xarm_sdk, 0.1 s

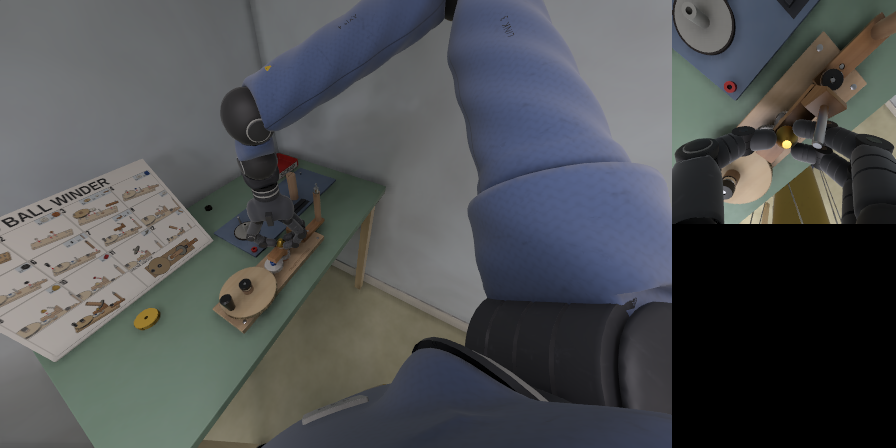R 573 -86 82, -1 0 -100, -30 -95 0, 17, tips 0 -20 158, 15 19 160, -15 19 160. Base. Camera 129 -41 577, 63 -32 -70, -45 -89 0
arm.set_servo_cartesian([573.2, -86.3, 81.7, -179.9, 0.3, -17.7])
arm.set_gripper_position(95)
arm.move_thumb(0.0, -20.3, 158.3)
arm.move_index(15.2, 19.3, 159.7)
arm.move_middle(-15.2, 19.3, 159.8)
base.move(0.0, 0.0, 0.0)

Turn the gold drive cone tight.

arm.set_servo_cartesian([573.1, -86.9, 81.7, -179.9, 0.4, -23.7])
arm.set_gripper_position(44)
arm.move_thumb(0.0, -13.3, 154.3)
arm.move_index(15.2, 12.3, 156.7)
arm.move_middle(-15.2, 12.3, 156.8)
